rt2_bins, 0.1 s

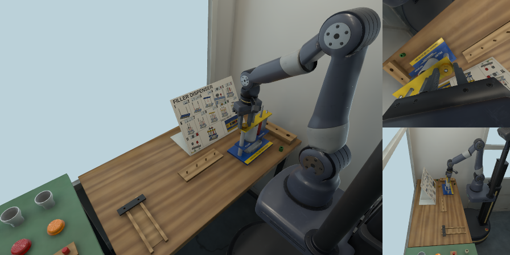R 396 -36 204, 0 0 -100, 31 95 0, 37. Base. Camera -39 610 778, 62 -49 -62, -64 -77 -3

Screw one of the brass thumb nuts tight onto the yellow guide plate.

0 128 128 128 128 128 128 196 128 128 128
